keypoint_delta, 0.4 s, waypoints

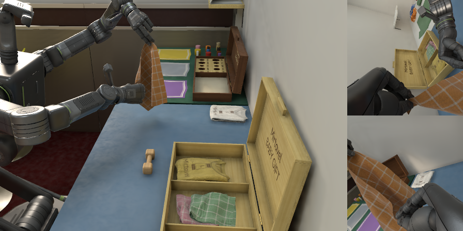R -159 548 1278, -5 33 94, 100 0 6, 0, tips 15 41 125, 24 46 124, 6 45 125, -10 43 56, -22 42 51. L -99 376 1355, 64 76 -10, -7 19 98, 0, tips 17 -42 125, 25 -49 125, 6 -43 123, -10 -43 56, -22 -42 51. Base. Camera 1561, -1 47 88, 100 1 0

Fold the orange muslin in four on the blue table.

R456478503550532488550532479t504533483i494486493m498486491r500500500l501499501 L509501497479516510482517510t503467482i493516492m498512492r500500500l501501501 B500500500
